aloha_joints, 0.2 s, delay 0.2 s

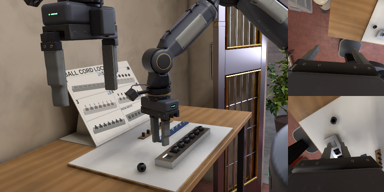R joints -16 51 11 94 -36 51 -14, 467 -18 83, 0 0 -100, 91 -42 0, 31. L joints -4 9 -14 92 -18 77 -5, 418 342 297, 0 0 -100, 0 -100 0, 110. Torso joints 507. Camera 151 675 369, 45 -87 -20, -89 -45 -5
[-0.078, 0.159, -0.244, 1.601, -0.317, 1.339, -0.096, 1.00, -0.282, 0.885, 0.201, 1.635, -0.626, 0.888, -0.249, 0.28, 0.507]

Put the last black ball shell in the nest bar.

[-0.078, 0.158, -0.244, 1.602, -0.316, 1.339, -0.096, 1.00, -0.433, 1.060, 0.109, 1.388, -0.503, 0.931, 0.173, 0.28, 0.507]
